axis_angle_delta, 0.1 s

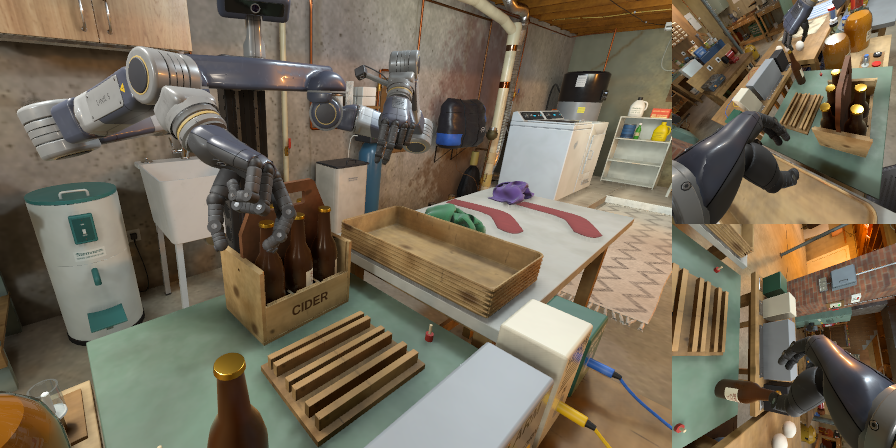R 669 -251 296, 45 -27 -85, 55 83 3, 44, tips 15 17 124, 24 76 126, 7 76 125, -10 40 66, -21 39 59. L 428 152 332, -10 -14 -98, -82 58 0, 45, tips 15 -17 124, 24 -76 125, 7 -77 125, -10 -40 66, -21 -39 59. Base. Camera 1034 -359 463, -78 51 -36, 53 85 3

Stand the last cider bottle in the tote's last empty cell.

right position: 4.7 -2.2 -0.9; rotation: -0.02 -0.11 -0.99 6.0; gripper: 4.5; thumb: 0.0 -0.1 0.0; middle: 0.0 0.0 0.0; ring: 0.0 0.0 0.0; little: 0.0 0.0 0.0
left position: 0.0 0.0 -0.1; gripper: 4.5; thumb: 0.0 0.0 0.0; index: 0.0 -0.1 0.0; middle: 0.0 0.0 0.0; ring: 0.0 -0.1 0.0; little: 0.0 0.0 0.0
base: 0.0 0.0 0.0
